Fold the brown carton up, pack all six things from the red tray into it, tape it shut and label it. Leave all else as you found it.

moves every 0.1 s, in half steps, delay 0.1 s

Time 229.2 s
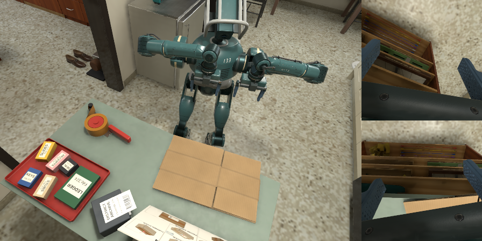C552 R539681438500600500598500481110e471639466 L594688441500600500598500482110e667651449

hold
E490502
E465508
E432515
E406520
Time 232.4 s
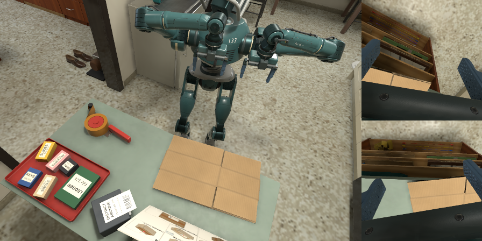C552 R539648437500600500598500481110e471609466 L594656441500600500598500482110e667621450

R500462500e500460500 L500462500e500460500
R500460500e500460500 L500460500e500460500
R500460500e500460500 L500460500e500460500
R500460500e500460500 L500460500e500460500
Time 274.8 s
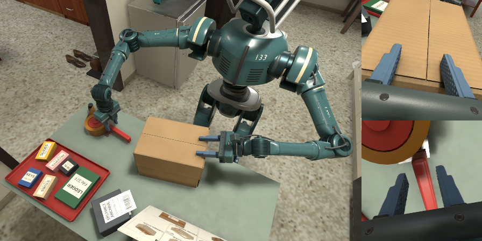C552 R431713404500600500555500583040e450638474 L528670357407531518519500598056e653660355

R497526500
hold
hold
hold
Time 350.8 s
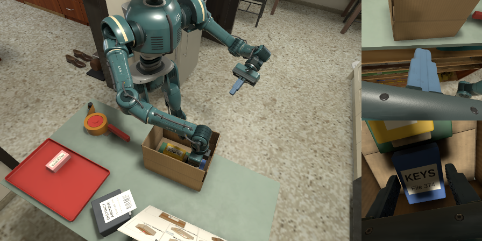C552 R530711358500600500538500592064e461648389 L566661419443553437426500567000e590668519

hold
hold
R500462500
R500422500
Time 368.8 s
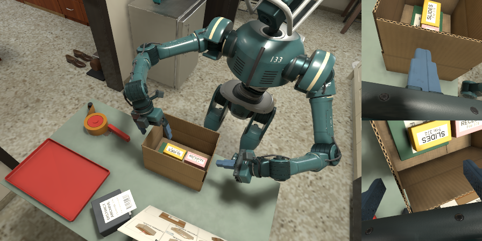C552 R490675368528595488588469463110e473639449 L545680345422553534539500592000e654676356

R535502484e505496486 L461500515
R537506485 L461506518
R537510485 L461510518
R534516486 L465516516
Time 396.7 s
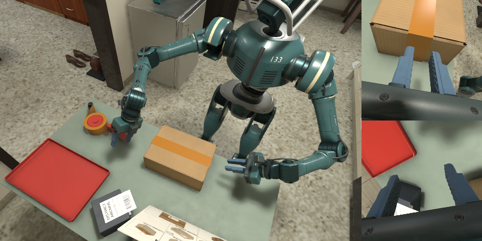C552 R453688363462589473563546563062e473647453 L558687347420550534539500592018e666679362

R560492392475518526500
R557500393474518528500
R556512394475516529500
R553528397477516527500
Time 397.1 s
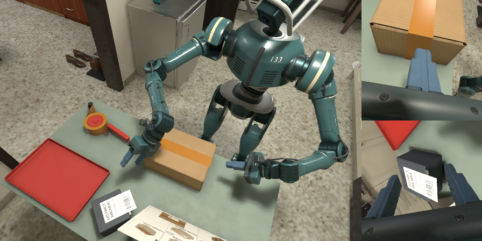C552 R466686339441572463558569543062e484650433 L558687347420550534539500592000e667679362

R547538405479516524500
R528528443486508515500
R508510483
hold
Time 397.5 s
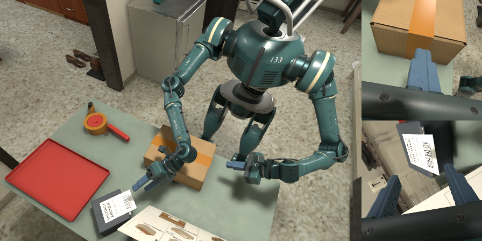C552 R476692320427555460548584526062e502654416 L558687347420550534539500592000e667679362

hold
hold
hold
R472526494
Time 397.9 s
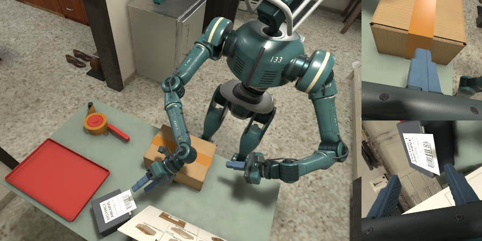C552 R476692320427554459548584526062e502654416 L558687347420550534539500592000e667679362

R448546485
R452542484500498500500
R467526484500498500460
R482512491500500500460
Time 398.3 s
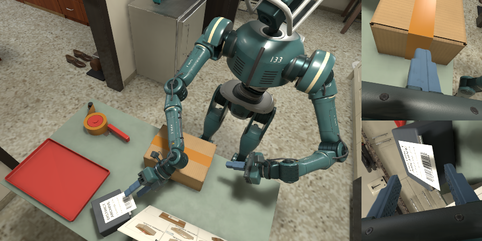C552 R468699317427555459548584527062e506655414 L558687347420550534539500592000e667679362

R495502496500500500460
R500500500500500500460
R500500500500500500460
R500500500500500500466
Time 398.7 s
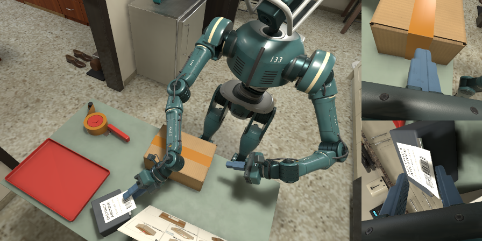C552 R466701316427555459548584527034e508655412 L558687347420550534539500592000e667679362

R500500500
hold
hold
hold
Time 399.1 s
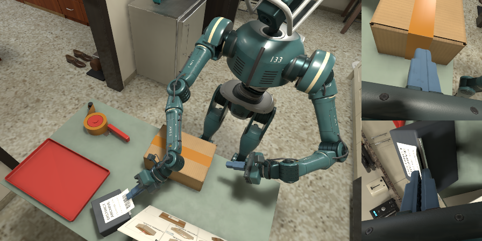C552 R466701316427555459548584527000e508655412 L558687347420550534539500592000e667679362

hold
hold
R514480508500498500500
R525456517497496500500e451492531
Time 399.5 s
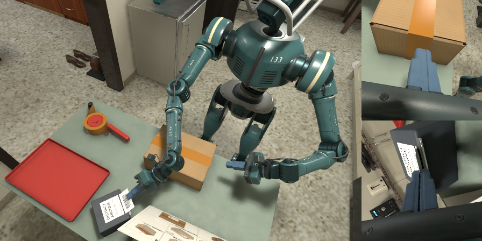C552 R466700316427555459547584527000e508655412 L558687347420550534539500592000e667679362

R532436527496488499500e433486542
R536426532496480499500
R538420539493472500500
R544412548490462500500
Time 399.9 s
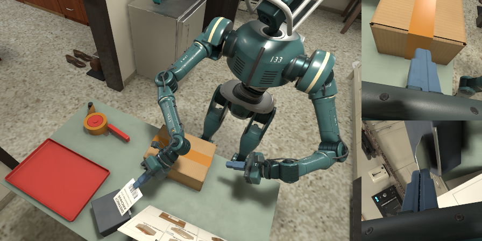C552 R474686322433553449545585530000e494653422 L558687347420550534539500592000e667679362

R546418555487452500500
R543448558484442501500
R541478559482434501500e439490629
R538496559480430500500
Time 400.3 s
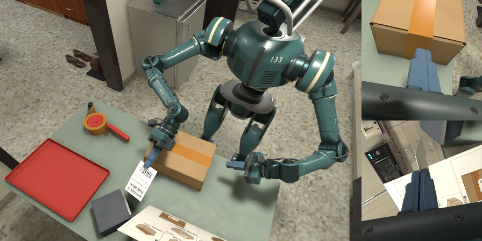C552 R483672335458546422532588535000e478650443 L558687347420550534539500592000e667679362

R539502560481428498500
R541504564483428499500
R539504560483436499500
R527500543486454499500
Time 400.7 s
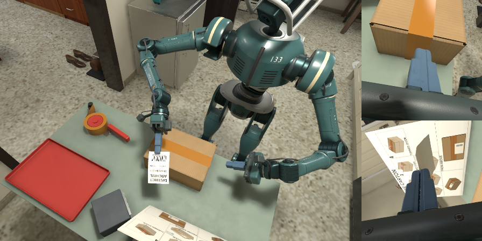C552 R492673348505535407513592536000e470645470 L558687347420550534539500592000e667679362

R517498531488466499500
R513500525491472498500
R512500527493474500500
R517502533492468501500e501452496 L491496511496500495500
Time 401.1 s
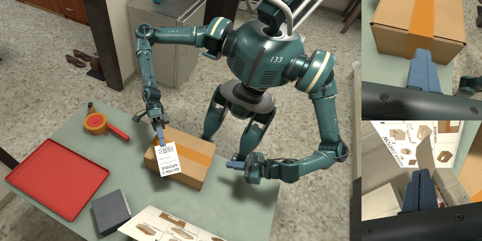C552 R496672355530527408506595530000e468631475 L558687347420550534539500592000e667679362

R525508547487452500500e502474491 L463484545488500473500
R532514560483436499500e500500490 L438474574481500455500
R533516566483430499500e499524482 L430468582476498449500
R535522567484430501500e499530469 L440470572480498454500
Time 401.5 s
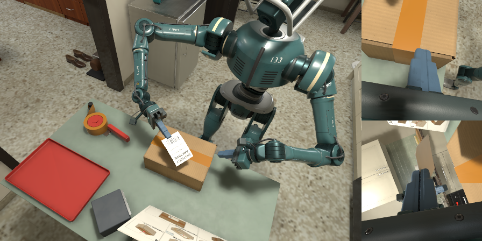C552 R501674367563518425496598520000e468625474 L549683359435570528539500592000e657675355

R536520565483430499500e503524450 L470482540489498474500
R530516556483438499500 L494496511
R518510529490466500500 L503500500500500500500
L500498500
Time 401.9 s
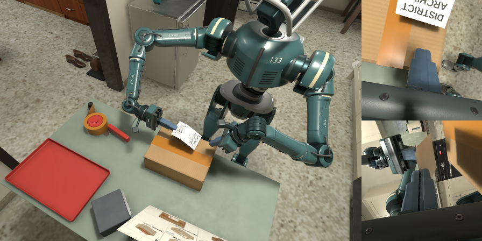C552 R508678379591511460490599505000e468630465 L543681366447582522538500592000e639668350

R500500503500498500500
R500500500
hold
R501506498500500503500
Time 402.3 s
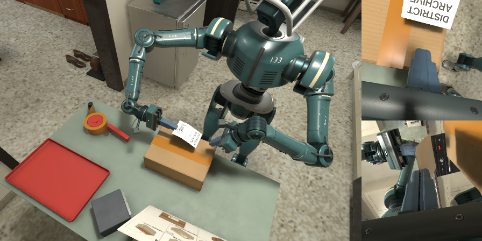C552 R508678380592511462490599504000e469631464 L543680366447582522539501592000e639668350

R500520500504500511500
R500530500508500516500e500500503 Le502500501
R501532498508500519500e500500503
R500532500509500522500e499492502 L489504504
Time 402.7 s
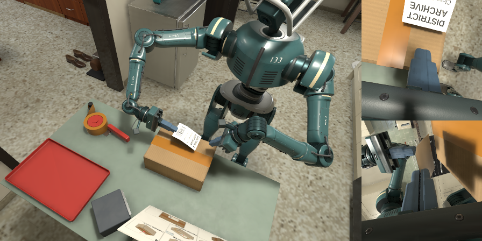C552 R508682380590520462481598508000e469631464 L543680366447582522539500592000e639668350

R500532500509500524500e499486502 L462516516
R500532500511502526500e499490502 L437524527
R498530499511502526500e499490504 L426526531
R498526499510500523500 L435530529
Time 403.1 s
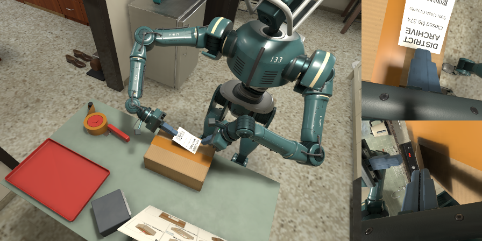C552 R508689380585539464464592515000e469629464 L533684370447582522539500592000e632669352

R500512500 L457536520
R500504500502500504516 L477542510
R500502500500500500500 L492540504
L499534502
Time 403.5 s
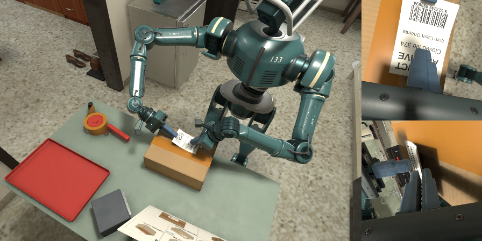C552 R508692380581547466456588518008e469627463 L524692374447582522539500592000e624672355

L501520498
R492498504
R469486514500502500500
R445470526495512504540 L501520498501500496500
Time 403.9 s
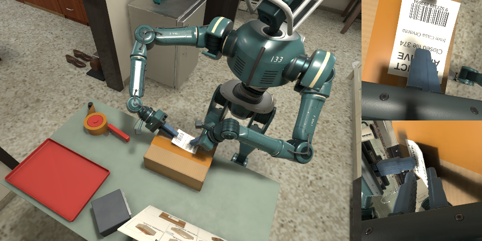C552 R507691381581547466457588518016e469627464 L524693374446581522539501592000e625673356

R426458541486532512540e496498620
R414450553478548519540 L493512502
R415448556473554522532 L473490512
R421448553471556521500 L446472521
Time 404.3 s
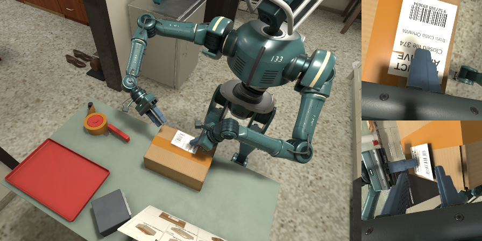C552 R490681390563549439452586519041e469627488 L523693374447582522539500592000e624672356

R422448556471556521500 L425480528
R431452553475550519500e563540611 L428506531e434496530
R461472531486528512500 L457528520
L486534505
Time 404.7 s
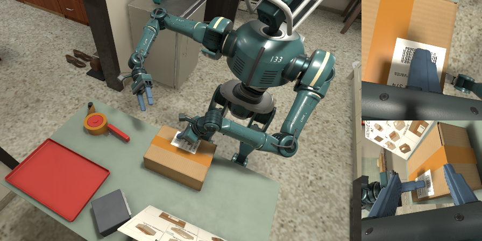C552 R475671402527541413447582522060e481633518 L509692381448582523539500592000e610669360

L500522497
hold
hold
hold
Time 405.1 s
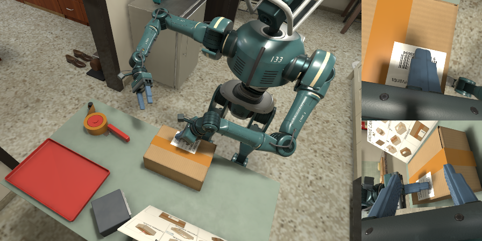C552 R475670402526541412447582522060e482634520 L508693381446581522539500592000e609670362

hold
hold
R495504496
hold
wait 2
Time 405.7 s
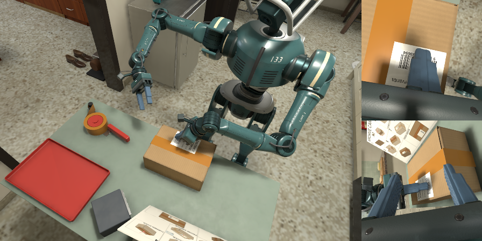C552 R474671401526541412447582522060e482634520 L508693381446581522539500592000e609671362

L516474489
L535432484500500497540
L557414478500500500540
L579428472500500500540
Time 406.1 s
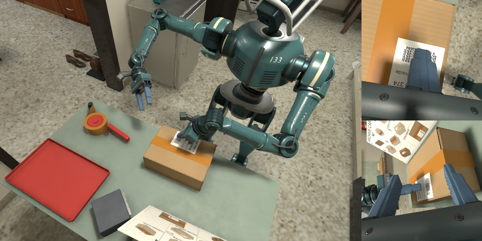C552 R474671401526541413447582522060e482634520 L511686379447582522539500592002e611668359

L591440466500500500540
L597450466501500498540
L598454467501500498540e574494476
L598454467500500500532
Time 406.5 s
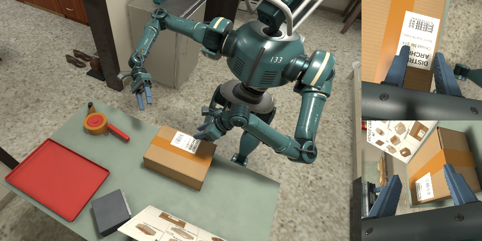C552 R474671401526541413447582522060e482634520 L530673373447582522539500592038e625664351

L600456465
L593460468
L557476481
L519492495
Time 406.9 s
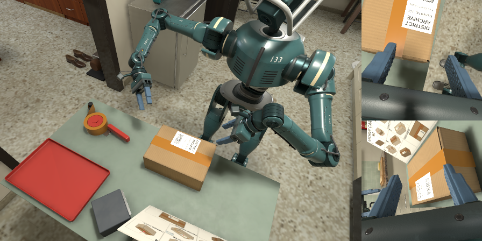C552 R474671401526541413447582522060e482634520 L552663366446581522538501592070e642662347

hold
hold
hold
hold
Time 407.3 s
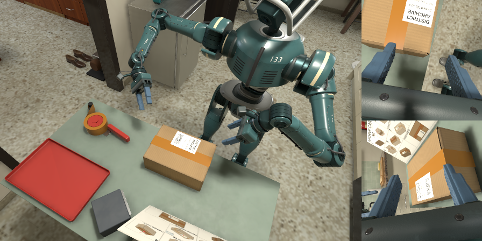C552 R474671401526541412447582522060e482634520 L554662365447582522539500592070e644661347

hold
hold
hold
hold
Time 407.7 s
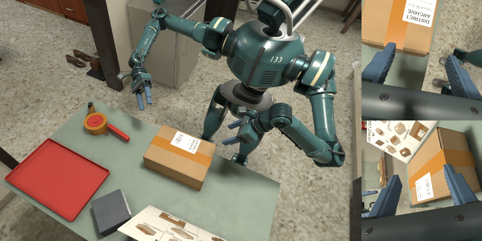C552 R474671401526541413447582522060e482634520 L554662365447582522539500592070e644661347

hold
hold
hold
hold
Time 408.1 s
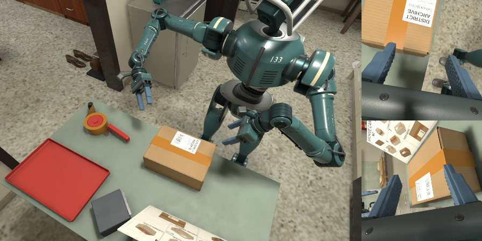C552 R474671401526541413447582522060e482634520 L554662365447582522539500592070e644661347

done
